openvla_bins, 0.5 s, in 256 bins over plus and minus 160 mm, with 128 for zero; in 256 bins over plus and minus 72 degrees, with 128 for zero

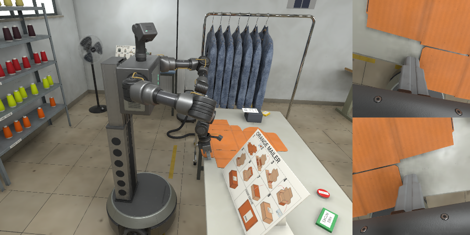R 191 232 1272, 24 87 43, -3 45 -89, 0. L 203 36 1658, 24 87 44, -3 46 -89, 0. Base. Camera 795, 2 -89 -45

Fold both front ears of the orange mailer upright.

128 117 130 128 128 128 0 128 123 118 128 128 128 1 128 128 128
